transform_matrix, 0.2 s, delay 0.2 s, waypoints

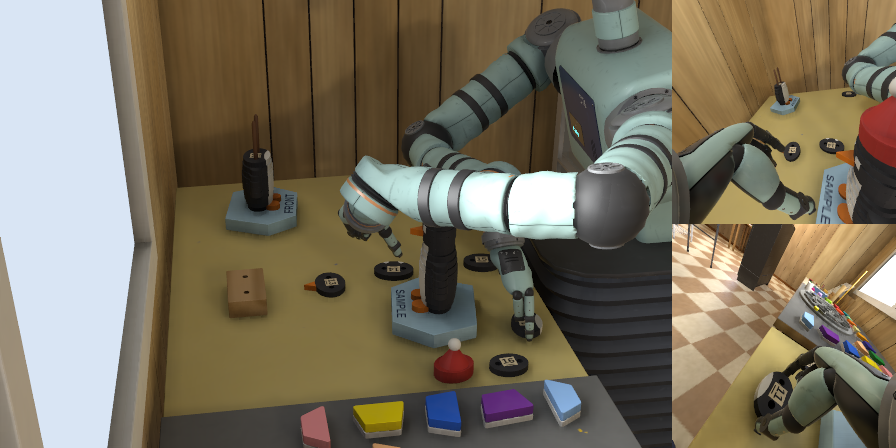R 268 225 16, -17 2 -98, 12 99 0, 39, tips 13 3 105, 13 73 105, 6 37 54. L 490 198 151, -39 -32 -87, -64 77 0, 44, tips 13 0 104, 13 -77 105, 5 -36 62. Base. Camera 625 1424 805, -6 -89 -45, -100 8 -2
right matrix: -0.977 0.119 -0.175 0.268 0.118 0.993 0.020 0.225 0.176 -0.001 -0.984 0.016; gripper: 0.039; thumb: 0.013 0.003 0.105; index: 0.013 0.073 0.105; middle: 0.006 0.037 0.054
left matrix: -0.667 -0.638 -0.385 0.490 -0.553 0.770 -0.319 0.198 0.500 0.001 -0.866 0.151; gripper: 0.044; thumb: 0.013 0.000 0.104; index: 0.013 -0.077 0.105; middle: 0.005 -0.036 0.062
base: 0.000 0.000 0.000

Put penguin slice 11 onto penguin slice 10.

right matrix: -0.978 0.118 -0.174 0.285 0.117 0.993 0.021 0.194 0.175 0.000 -0.985 0.076; gripper: 0.024; thumb: 0.013 0.015 0.104; index: 0.014 0.061 0.105; middle: 0.006 0.037 0.053
left matrix: -0.667 -0.640 -0.382 0.490 -0.555 0.768 -0.318 0.197 0.497 0.000 -0.868 0.151; thumb: 0.013 -0.001 0.104
base: 0.000 -0.001 0.000
